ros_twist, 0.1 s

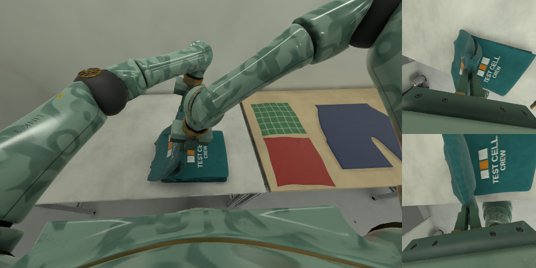R 327 44 279, 7 33 -94, 3 -95 -32, 6. L 512 47 279, -11 33 -94, -4 -94 -33, 7. Base. Head -3 54. Camera 97 -4 677, 58 -3 -81, -5 -100 0

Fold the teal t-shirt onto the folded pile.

right_twist: {linear: {x: -0.001, y: -0.047, z: -0.033}, angular: {x: 0.00, y: 0.00, z: 0.00}}
right_gripper: {position: 0.004}
left_twist: {linear: {x: 0.008, y: -0.048, z: -0.027}, angular: {x: 0.08, y: 0.04, z: 0.03}}
left_gripper: {position: 0.005}
cmd_vel: {linear: {x: 0.000, y: 0.000}, angular: {z: 0.00}}
head: {pan: 0.00, tilt: 0.00}
